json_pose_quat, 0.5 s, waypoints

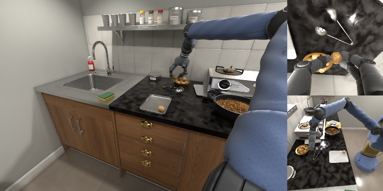R 663 -935 113, 34 -14 -93, 74 66 17, 27, tips 0 -24 176, 15 26 178, -15 25 178. Base. Head -43 26. Camera 120 -71 422, 66 -61 -44, -68 -73 0
{"arm": {"position": [0.663, -0.935, 0.113], "rotation": [0.188, 0.414, 0.890, 0.006], "gripper": 0.027, "thumb": [0.000, -0.024, 0.176], "index": [0.015, 0.026, 0.178], "middle": [-0.015, 0.025, 0.178]}, "base": [0.000, 0.000, 0.000], "head": [-0.751, 0.449]}

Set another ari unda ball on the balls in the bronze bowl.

{"arm": {"position": [0.663, -1.031, 0.112], "rotation": [0.192, 0.453, 0.871, -0.008], "gripper": 0.012, "thumb": [0.000, -0.017, 0.174], "index": [0.015, 0.019, 0.177], "middle": [-0.015, 0.021, 0.177]}, "head": [-0.749, 0.451]}
